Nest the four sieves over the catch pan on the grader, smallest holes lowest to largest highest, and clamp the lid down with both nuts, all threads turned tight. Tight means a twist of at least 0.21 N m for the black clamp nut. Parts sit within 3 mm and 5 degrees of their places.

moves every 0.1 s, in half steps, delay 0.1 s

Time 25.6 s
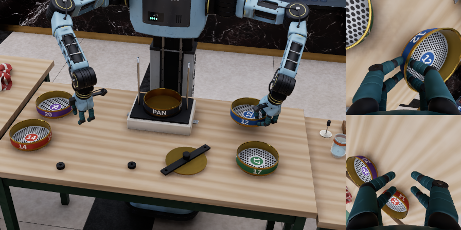C536 R423762606484594530547534419031t518476631i519523631m481524631r481476631e403675651 L598769613482594528452467581000t518507630i519494630m481494630r481507631e626680662

R420510474499452502500
R420510474500452500500
R421512477500452500500
R421512477498452499500
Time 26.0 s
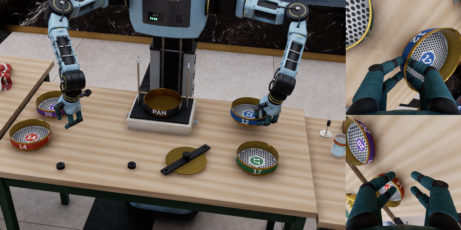C536 R409764601476594524568535435031t518476631i519523631m481524631r481476631e401677653 L598769613482594528452466581000t518507630i519494630m481494630r481507631e626680662

R423514477498452501500 Li500538469r500460464
R431516480498456501500e489522509
R446520484499462502500
R463520491499472502500
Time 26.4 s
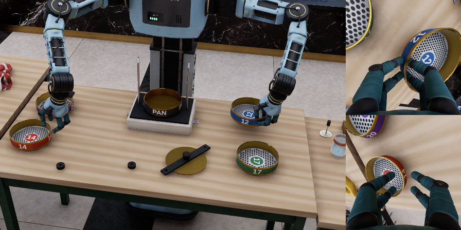C536 R395767596470594516584534458031t518476631i519523631m481524631r481476631e399679654 L598769613482594529451466581000t518507630i519494630m481494630r481507631e626680662

R480514496
R490506499498492499500
hold
Lm500537470
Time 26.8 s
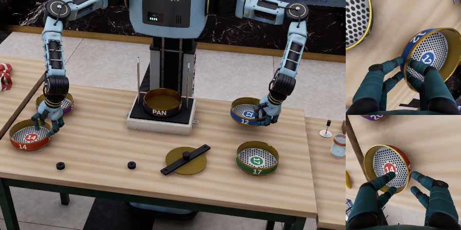C536 R390769594467594512589535469031t518476631i519523631m481524631r481476631e398681655 L598769613482594529452466581000t518507630i519494630m481494630r481507631e626680662

R501498502500500500500
hold
hold
R499510502t500505500i500495500m500495500r500505500 L499474502
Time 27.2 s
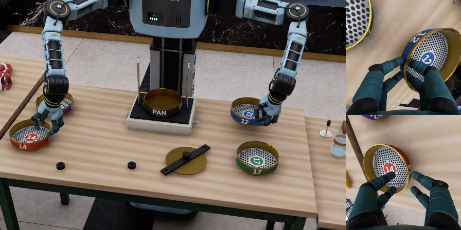C536 R390769594468594511589534470031t518476631i519523631m481524631r481476631e398681655 L598769613482594529451466581000t518507630i519494630m481494630r481507631e626680662

R499520502 L498448501
R499532504t500506500i500495500m500495500r500505500 L496410501
R499538504t500506500i500495500m500495500r500505500 L493384502
R499540504t500505500i500495500m500495500r500505500 L491366503
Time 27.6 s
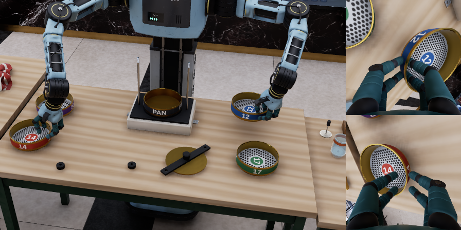C536 R390773594468594512589534470021t518482631i519519631m481519631r481481631e399683655 L598759613482594528451467581000t518507630i519494630m481494630r481507631e627680665

R499540502t500506500i500495500m500495500r500505500 L486360504502500499500
R501536502t500506500i500495500m500495500r500505500 L478358504
R499530504t500506500i500495500m500495500r500505500 L468362503
Rt500506500i500495500m500495500r500505500 L448372506
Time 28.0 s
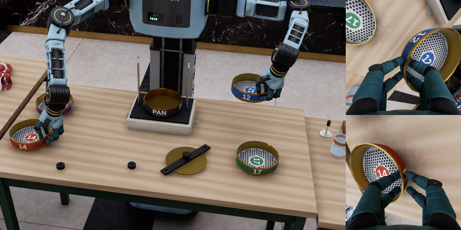C536 R390779594468594512589534470009t518488631i519514631m481514631r481486631e401687653 L596739613483594528451467581000t518507630i519494630m481494630r481507631e628678670

R499508502t500501500i500495500m500495500r500505500 L427386508
Ri500495500m500495500r500505500 L403404511
Ri500500499m500494500r500505500 L386420512
Rt500509497i500491496m500492496r500509496 L375434515i500537470r500459463e478472441
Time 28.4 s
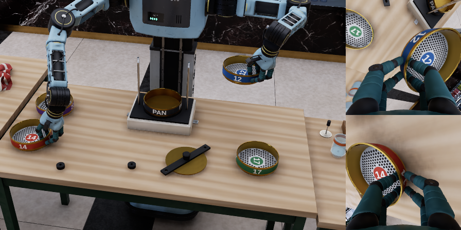C536 R390781594468594511589534470003t518490632i519509632m481509632r481491632e402689653 L584718614483594528451467581000t518507630i519494630m481494630r481507631e627676667

Rt500520489i500475485m500476485r500526484 L368442515e473464436
Rt500529481i500463472m500464471r500538469 L365448519
Rt500529480i500460468m500461467r500540466 L365450521
Rm500462468 L365454521
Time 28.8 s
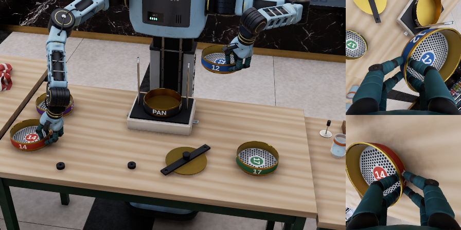C536 R390782594468594511589534470000t518494631i519507630m481506630r481493631e402689653 L565710615483594528451467581000t518507630i519494630m481494630r481507631e623671657

Rt501528481i500462469m500463469 L363456520
L362460522e433452422
R499494502 L360460521
R499482502 L360466521
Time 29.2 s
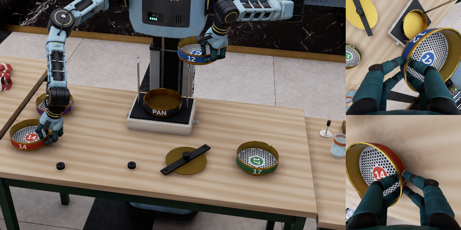C536 R390782594468594511589534470000t518494630i519507630m481506630r481493631e402689653 L539702619484594529451467581000t518507630i519494630m481494630r481507631e614664644

R501466502 L362474522
R501450502 L373498521e409468440
R501440504 L390524520
R501442504 L423562515
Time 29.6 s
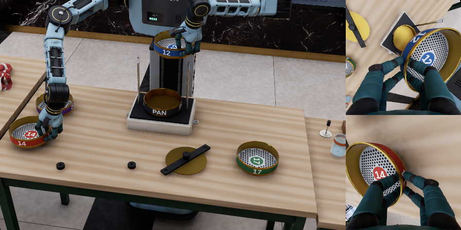C536 R390778594468594511589534470000t518494630i519507630m481506630r481493631e400686654 L520698621484594529451467581000t518507630i519494630m481494630r481507631e600657632

R501450502 L455594510
R504468501 L481620507
L496634505
R503492503 L501640504e496550486
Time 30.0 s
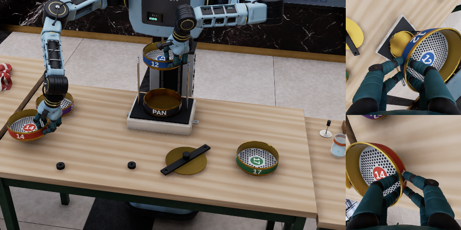C536 R390769594468594511589534470000t518494630i519507630m481506630r481493631e398682656 L509715623483594529451466581000t518507630i519494630m481494630r481507631e592659626

Re506496495 L503642505499500502500
Ri500462470r500540465 L501640504m499537471r500459462
L501632504
L503612503
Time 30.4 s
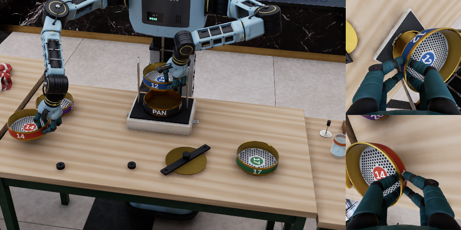C536 R390769594468594511589534470000t518494630i519507630m481506630r481493631e398681656 L509738623483594529451466580000t518507630i519494630m481494630r481507631e591668624

L503586503
L503552503
R501496502
hold
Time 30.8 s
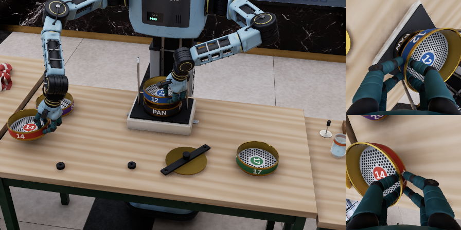C536 R390769594468594511589534470000t518494630i519507630m481506630r481493631e398681656 L509752623483594529451467581000t518507630i519494630m481494630r481507631e589675622

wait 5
R503496503
hold
hold
hold
L503506503
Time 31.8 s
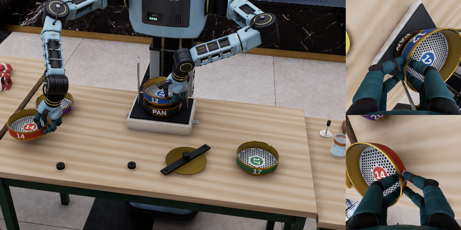C536 R390769594468594511589534470000t518494630i519507630m481506630r481493631e398681656 L509753623483594529451467581000t518507630i519494630m481494630r481507631e589675622

L503514505499500502500
Rm500463470r500540464 L503518505
L503518503
L503518503
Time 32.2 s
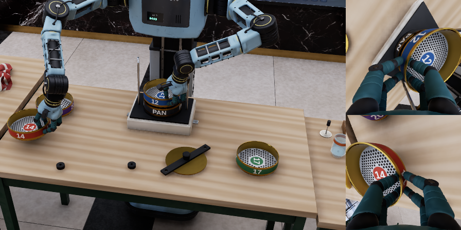C536 R390769594468594511589534470000t518494630i519507630m481506630r481493631e398681656 L509755623483594528451467581000t518507630i519494630m481494630r481507631e589676622

L502516501i499537471m499536472r499459461
L501510502
hold
hold
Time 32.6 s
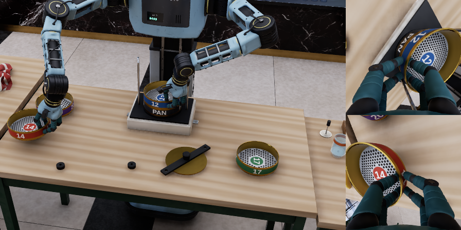C536 R390769594468594511589534470000t518494630i519507630m481506630r481493631e398681656 L509758623483594528451467581000t518507630i519494630m481494630r481507631e589678622

L502496501500500500500
hold
hold
hold
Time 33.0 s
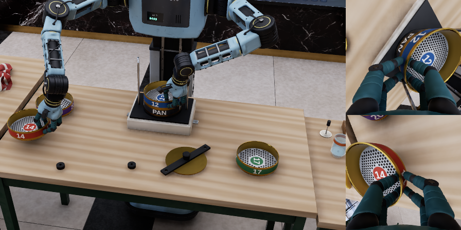C536 R390769594468594511589534470000t518494630i519507630m481506630r481493631e398681656 L509757623483595528451467581000t518507630i519494630m481494630r481507631e589677622

hold
Ri500463471r500540463 L501496502500500500500
hold
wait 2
R503474503499508502500 L501500502t501479487i499530480m499529481r499466473
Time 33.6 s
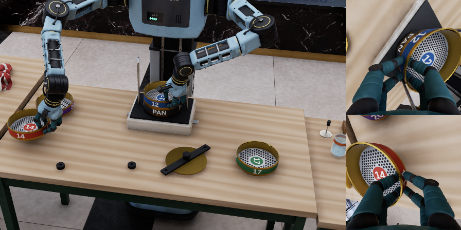C536 R390769594468594511589534470000t518494630i519507630m481506630r481493631e398681656 L509757623483595527451468581000t518507630i519494630m481494630r481507631e588677622

R508448502499514502500 Lt500492496i500511495m500511495r500486493
R515412505499524502500 L503502503501500502500t500501500i500499500m500499500r500501500
R525390507501532502500 L503500503501498502500t500503500i500497500m500497500r500503500
R543374511501540502500e502450501 L503484503500496500500t500504500i500495500m500495500r500504500
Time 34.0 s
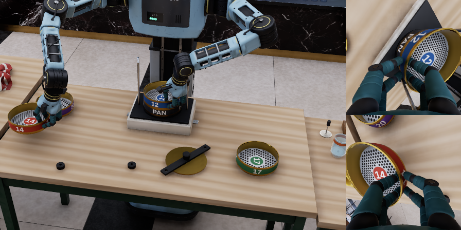C536 R391760595469594514586534462000t518494630i519507630m481506630r481493631e397678657 L509757623483595528451467581001t518509631i519492631m481492631r481509631e589677622

R556372515501544502500e507446498 L503464503498492499500t500515500i500484500m500484500r500516499
R572378519502546501500e511446497 L507454498495490496500t500515500i500484500m500484500
R585388523502546501500 L515456492493488496500t500510500i500489500m500489500r500511499
R596398526502544501500 L536468475490480493500r500504500
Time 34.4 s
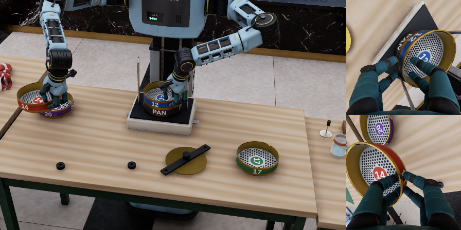C536 R401740597473594521574534442000t518494630i519507630m481506630r481493631e396669658 L510752623482595526447469579028t518523631i519479631m481479631r481522631e590675623

R605406527501544502500 L557480456486472490500
R612416529502542501500 L578494442484466485500
R618424531502542501500i499463471r499540462e530468482 L589502432482462482500
R622432532502542501500e532470482 L594508428481460480500
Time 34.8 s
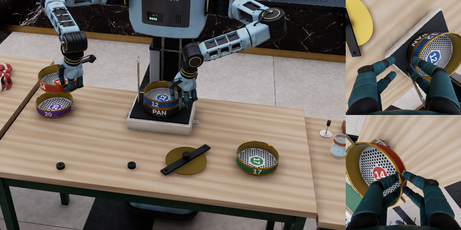C536 R418725601479594526557534425000t518494630i519507630m481506630r481493631e399663657 L519749615485598516434478572032t518524631i519476631m481476631r481524631e596672626

R626438533502540501500e537470480 L595510424482460478500
R628446534502540501500e542472477 L596512422484460477500
R630450534502538499500 L596514422484460477500
R630454534502538499500 L596518422486460475500
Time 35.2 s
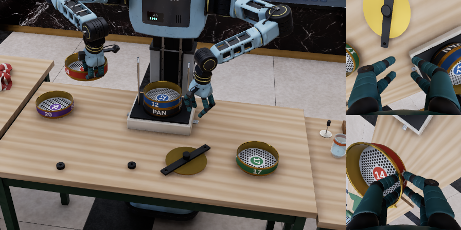C536 R439715606485594531538534414000t518494630i519507630m481506630r481493631e404657654 L535751602495600504417493555032t518524631i519476631m481476631r481524631e603671631

R632452535501538498500 L596520422486460475500
R629454536500538500500 L594522423489460474500e492500493
R629454536501538498500e556474479 L590526427489460474500e483500487
R631456537502538499500e562474481 L586532427490460472500
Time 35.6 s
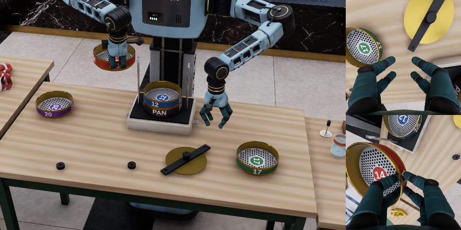C536 R461707611492594533518534408000t518494630i519507630m481506630r481493631e411654650 L552755588508600498407509534032t518524631i519476631m481476631r481524631e604671632

R631458537502538499500e566476480 L583538431492460471500
R633468537502538499500e568482481 L575548437494460471500
R629480536501538498500e568486482 L566556445495462474500
R614506531501532498500e556496485 L547558462496468478500
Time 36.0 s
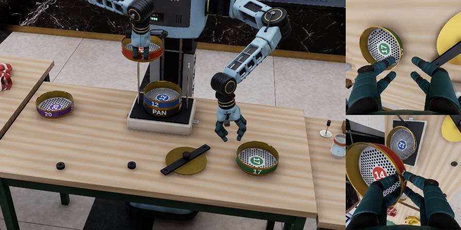C536 R483701617499594534498534406000t518494630i519507630m481506630r481493631e422649647 L566762577524597498404524511032t518524631i519476631m481476631r481524631e600672628

R590534527501526498500e547510483 L528554477497476482500
R555572518e527528481 L509536490
R526602512503510497500t501527482i499463472m499463470r499541461e510542480
R508624507e502554480
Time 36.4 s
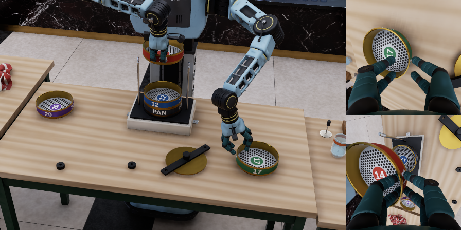C536 R496706620503594533486533407000t518494630i519507630m481506630r481493631e430649644 L571770572533594502406533499032t518524631i519476631m481476631r481524631e592678624

R501634504501502498500e502560480
R499636504e506562481 L499500502
R499630502e509564482
R498610501e508552488
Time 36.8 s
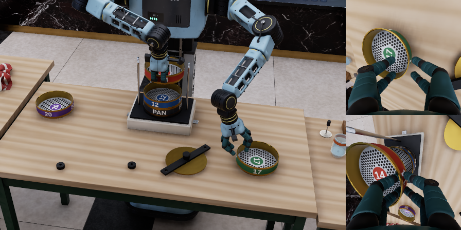C536 R497730621504594534484534407000t518494630i519507630m481506630r481493631e431658641 L571770572533594501406533498032t518524631i519476631m481476631r481524631e592678624

R497582503
R497546503
R497520503
hold
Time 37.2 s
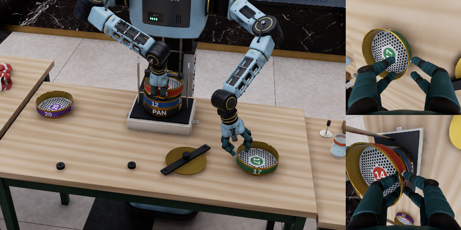C536 R497744620504594533484534407000t518494630i519507630m481506630r481493631e432666639 L571771572533594501406533498032t518524631i519476631m481476631r481524631e592678624

hold
hold
R499498504502500499500
hold
R496502505501500496500
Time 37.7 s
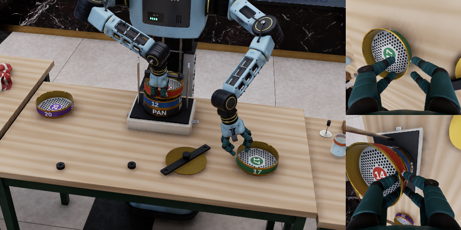C536 R497744620505594533484534407000t518494630i519507630m481506630r481493631e432666639 L571771572533594501406533498032t518524631i519476631m481476631r481524631e592678624

R492512506
R489520507499500496500
R492524506501500496500
R494518505
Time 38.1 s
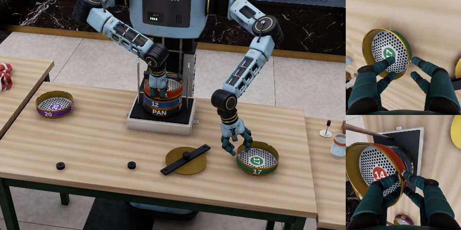C536 R497746621506594534485534407000t518494630i519507630m481506630r481493631e431667639 L571771572533594501406533498032t518524631i519476631m481476631r481524631e592678624

R497510503
hold
Ri499464473m499464470r499541460
hold
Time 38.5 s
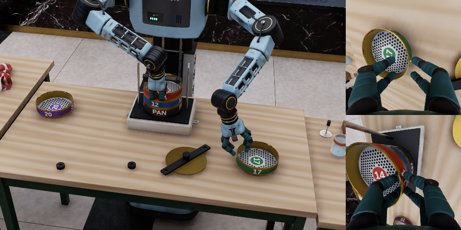C536 R496749621507594534485534407000t518494630i519507630m481506630r481493631e430669639 L571770572533594501406533498032t518524631i519476631m481476631r481524631e592678624

hold
R498502501500500500500t501515493i499479489m499479488r499525484 L498506501t500496500i500504500m500504500r500495500
Rt499500500i500499500m500500501r500500501 L495516503501500498500
Rt500498500i500502500m500502500r500498500 L495526503t500496500i500504500m500504500r500495500
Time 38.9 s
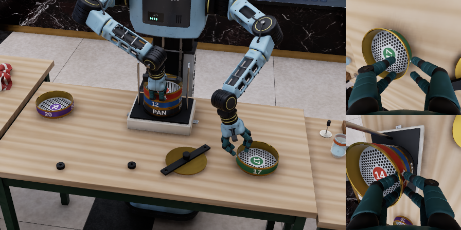C536 R496749621507594534485534407000t518493631i519507630m481506630r481493631e430669639 L571771572533594501406533498028t518522631i519478631m481478631r481522631e592678624

R499498502t500496500i500504500m500504500r500497500 L496534501499500498500t500496500i500504500m500504500r500495500
R499480502t501490499i500511500m500511500r500491499 L498536501t500496500i500504500m500504500r500495500
R497456503500498500500t501483499i500518500m500518500r500484499 L498536501t500496500i500504500m500504500r500495500
R486442504500496500500t500487499i500513500m500514500r500487499 L499530504t500496500i500504500m500504500r500495500
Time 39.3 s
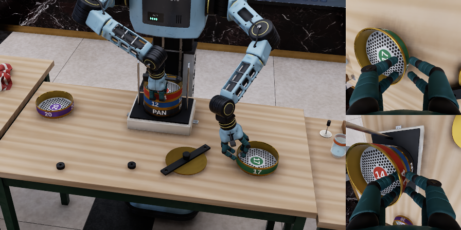C536 R496747621507594534485534407013t518485631i519514631m481513631r481486631e431669639 L570777572535594501406535498019t518517631i519482631m481482631r481516631e589681623

R469442507500494500500t500494500i500507500m500508500r500493499e471468512 L499524504t500496500i500504500m500504500r500495500
R434460512500492500500m500502500r500498500e448470520 L499514504t500496500i500504500m500504500r500495500
R400482514500490500500e424478530 L499506502t500496500i500504500m500504500r500495500
R376504518500488500500e410490538 Lt500496500i500504500m500504500r500495500
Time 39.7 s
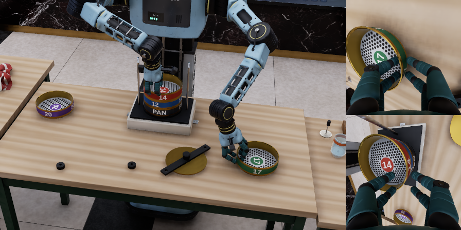C536 R490739622506594533488534407032t518476631i519524631m481524631r481476631e426663641 L571781572535594501406535498009t518513631i519487631m481487631r481511631e588684622

R365516519502488501500 Lt500496500i500504500m500504500r500495500
R363526520501488502500 Lt500496500i500504500m500504500r500501500
R363532520501486502500 L499498502t500496500i500504500m500499500
R363536520499486502500e422514554 Lt500496498i500507497m500508497r500490496
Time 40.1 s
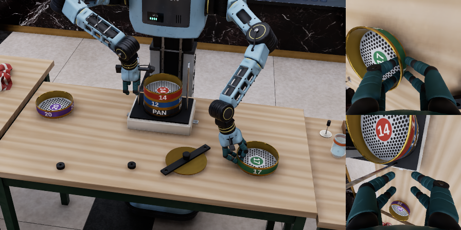C536 R468741625504594534495534406032t518476631i519524631m481524631r481476631e410662648 L570781572535594501406535498002t518509631i519490631m481490631r481509632e588684622

R363538520499488502500e429512556 Lt500485491i500523486m500524486r500473485
R363540520499488502500e435512558 Lt500475484i500536473m500537473r500462472
R365542519501488502500e439522559 Lt500474482i500539468m500540468r500461468
R365544519501488502500e440536563
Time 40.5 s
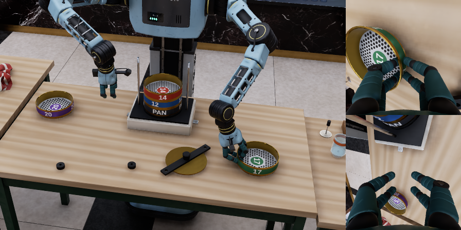C536 R448747627502594534501534406032t518476631i519524631m481524631r481476631e397664658 L570781572534594501406534498000t518506629i519492630m481491630r481505630e588684622

R365544519501488502500 L499494502t500476484r500463469
R363544520499488502500 L499482502m500539467
R365546521499486504500e459538561 L499466502t500477485
R365546521499486504500 L499450502
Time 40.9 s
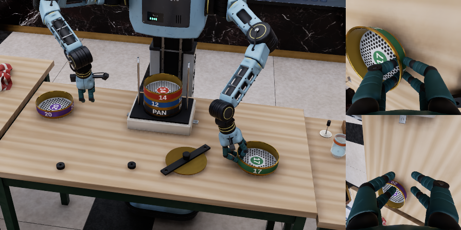C536 R426754630500594534507534406032t518476631i519524631m481524631r481476631e387670669 L570781572534594501406534498000t519505629i519492630m481491630r481505630e588684622

R365548521499488504500 L499442502
R367550519499488502500 L501442502
R374550517501488502500e486530533 L499452502e506484502
R396546513499490504500 L499468502e502484501
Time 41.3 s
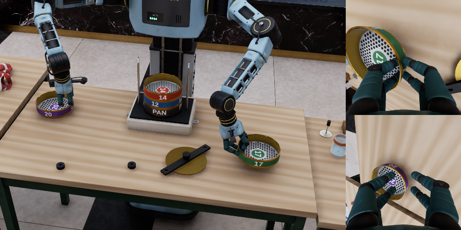C536 R403762633497594534513534407032t518476631i519524631m481524631r481476631e382675679 L570772572534594500406534498000t519505629i519492630m481491630r481505630e591679623

R424540511499492504500
R456526508
hold
hold
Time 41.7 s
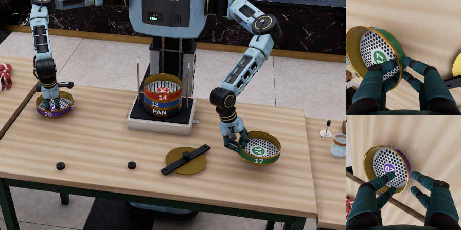C536 R388769635494594533518534408032t518476631i519524631m481524631r481476631e380679682 L570769572534594501406534498000t519505629i519492630m481491630r481505630e592677624

hold
hold
hold
L501498502
L503498503
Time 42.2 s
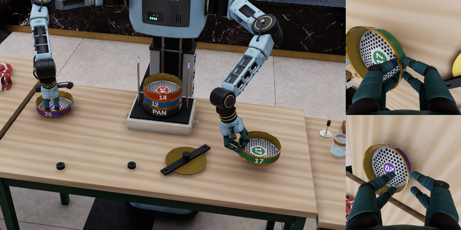C536 R388770635494594533518534408032t518476631i519524631m481524631r481476631e380679682 L570769572534594501406534498000t519505629i519492630m481491630r481505630e592677624

Lt500478486i500539467m500540467
hold
hold
hold
